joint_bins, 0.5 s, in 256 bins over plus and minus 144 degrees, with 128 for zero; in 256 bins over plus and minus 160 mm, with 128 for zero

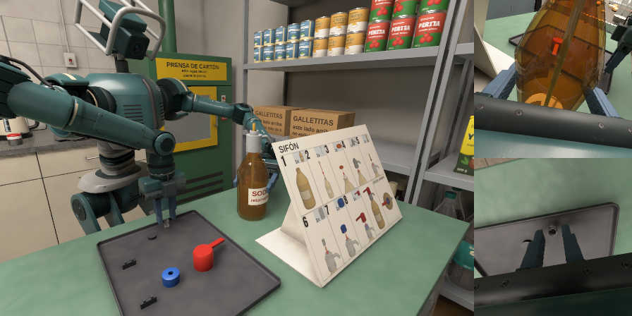R joints 108 46 -126 126 -93 64 99, 351 -184 35, -1 1 -100, 39 92 0, 27. L joints 77 32 -101 76 -6 40 -104, 532 -12 98, 4 -97 -25, -100 -4 -1, 92. Torso joints 393. Base. Camera 783 -618 382, -43 86 -29, 89 45 1

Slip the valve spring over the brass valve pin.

127 129 129 128 127 129 128 62 128 128 128 128 128 128 128 191 128 128 128 128
